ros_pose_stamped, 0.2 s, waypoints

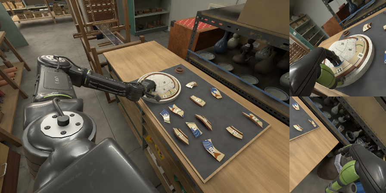R 333 -353 363, 0 0 -100, 100 0 0, 96, tips 15 -12 123, 21 106 124, 4 106 125, -13 107 122, -28 104 102. L 477 410 75, 34 12 -93, -87 -34 -36, 36, tips 15 -21 124, 24 -72 126, 6 -72 126, -10 -43 56, -22 -41 51. Base. Head 46 46. Camera 77 58 593, 49 50 -72, 71 -70 0
right_pose: {position: {x: 0.3331, y: -0.3529, z: 0.3629}, orientation: {x: -0.707, y: -0.707, z: 0.000, w: 0.001}}
right_gripper: {position: 0.0960}
right_thumb: {thumb_x: 0.0150, thumb_y: -0.0121, thumb_z: 0.1231}
right_index: {index_x: 0.0211, index_y: 0.1057, index_z: 0.1242}
right_middle: {middle_x: 0.0040, middle_y: 0.1063, middle_z: 0.1253}
right_ring: {ring_x: -0.0125, ring_y: 0.1067, ring_z: 0.1216}
right_little: {little_x: -0.0281, little_y: 0.1044, little_z: 0.1022}
left_pose: {position: {x: 0.4771, y: 0.4100, z: 0.0752}, orientation: {x: -0.811, y: 0.557, z: -0.108, w: 0.146}}
left_gripper: {position: 0.0360}
left_thumb: {thumb_x: 0.0151, thumb_y: -0.0213, thumb_z: 0.1245}
left_index: {index_x: 0.0239, index_y: -0.0723, index_z: 0.1255}
left_middle: {middle_x: 0.0063, middle_y: -0.0725, middle_z: 0.1256}
left_ring: {ring_x: -0.0098, ring_y: -0.0428, ring_z: 0.0561}
left_little: {little_x: -0.0218, little_y: -0.0415, little_z: 0.0509}
base: {forward: 0.0000, left: 0.0000, turn_left: 0.000}
head: {pan: 0.795, tilt: 0.800}

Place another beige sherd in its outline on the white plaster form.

right_pose: {position: {x: 0.3328, y: -0.3529, z: 0.3630}, orientation: {x: -0.707, y: -0.707, z: 0.000, w: 0.000}}
left_pose: {position: {x: 0.4765, y: 0.4104, z: 0.0756}, orientation: {x: -0.811, y: 0.557, z: -0.108, w: 0.145}}
left_gripper: {position: 0.0210}
left_thumb: {thumb_x: 0.0160, thumb_y: -0.0330, thumb_z: 0.1223}
left_index: {index_x: 0.0228, index_y: -0.0662, index_z: 0.1245}
left_middle: {middle_x: 0.0060, middle_y: -0.0664, middle_z: 0.1234}
left_ring: {ring_x: -0.0100, ring_y: -0.0426, ring_z: 0.0560}
left_little: {little_x: -0.0211, little_y: -0.0406, little_z: 0.0516}
head: {pan: 0.793, tilt: 0.800}
